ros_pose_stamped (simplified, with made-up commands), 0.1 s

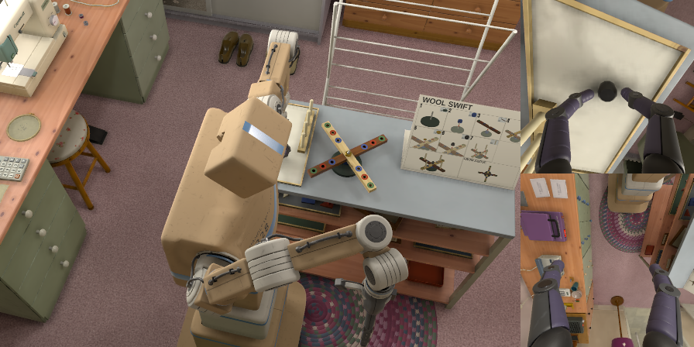R 390 -242 554, 3 0 -100, 0 100 0, 126, tips 0 -74 146, 0 74 147. L 25 471 27, 0 0 -100, -94 -35 0, 40, tips 0 29 146, 0 -28 146. Base. Camera 246 -703 1793, -12 52 -84, 97 23 0
right_pose: {position: {x: 0.3902, y: -0.2419, z: 0.5544}, orientation: {x: -0.002, y: 1.000, z: 0.000, w: 0.013}}
right_gripper: {position: 0.1261}
right_thumb: {thumb_x: 0.0000, thumb_y: -0.0744, thumb_z: 0.1461}
right_index: {index_x: 0.0000, index_y: 0.0737, index_z: 0.1467}
left_pose: {position: {x: 0.0248, y: 0.4710, z: 0.0274}, orientation: {x: 0.822, y: -0.569, z: -0.001, w: 0.000}}
left_gripper: {position: 0.0402}
left_thumb: {thumb_x: 0.0000, thumb_y: 0.0290, thumb_z: 0.1463}
left_index: {index_x: 0.0000, index_y: -0.0278, index_z: 0.1464}
base: {forward: 0.0000, left: 0.0000, turn_left: 0.000}

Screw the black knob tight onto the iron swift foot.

right_pose: {position: {x: 0.3901, y: -0.2420, z: 0.5544}, orientation: {x: -0.002, y: 1.000, z: 0.001, w: 0.013}}
right_index: {index_x: 0.0000, index_y: 0.0736, index_z: 0.1468}
left_pose: {position: {x: 0.0247, y: 0.4705, z: 0.0239}, orientation: {x: 0.822, y: -0.569, z: -0.002, w: 0.000}}
left_gripper: {position: 0.0403}
left_thumb: {thumb_x: 0.0000, thumb_y: 0.0290, thumb_z: 0.1455}
left_index: {index_x: 0.0000, index_y: -0.0282, index_z: 0.1465}
